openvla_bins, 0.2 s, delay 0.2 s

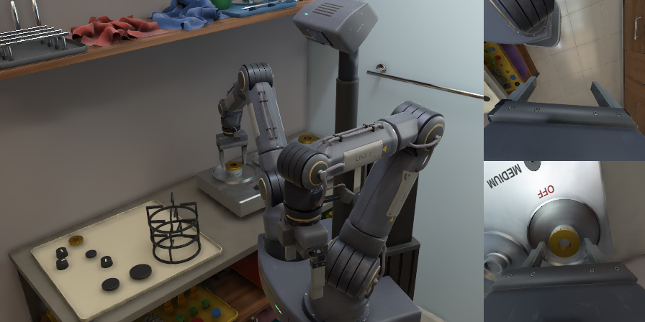R -32 7 1943, 5 90 43, -94 19 -28, 75. L 115 209 959, 5 90 44, 30 40 -86, 110. Base. Camera 1781, -5 -90 -44

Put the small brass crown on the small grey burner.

108 125 113 129 122 126 156 128 128 128 128 128 128 255 128 128 128
